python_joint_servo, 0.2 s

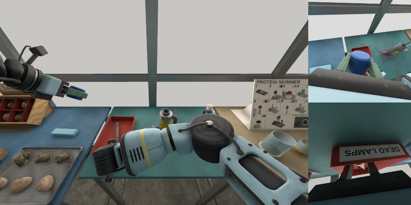R joints 112 -15 -109 83 -139 71 -84, 494 198 21, 64 22 -74, -31 95 1, 38. L joints 118 70 -64 119 -97 73 27, 540 302 301, 64 -27 -72, -39 -92 0, 49. Torso joints 386. Base. Head 2 36. Camera 209 3 504, 81 2 -59, 3 -100 0
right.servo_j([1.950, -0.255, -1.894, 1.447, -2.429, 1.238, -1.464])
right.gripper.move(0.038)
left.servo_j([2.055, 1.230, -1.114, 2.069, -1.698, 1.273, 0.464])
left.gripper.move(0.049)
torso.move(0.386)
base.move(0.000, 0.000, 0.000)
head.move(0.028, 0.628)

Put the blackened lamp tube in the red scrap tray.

left.gripper.move(0.039)
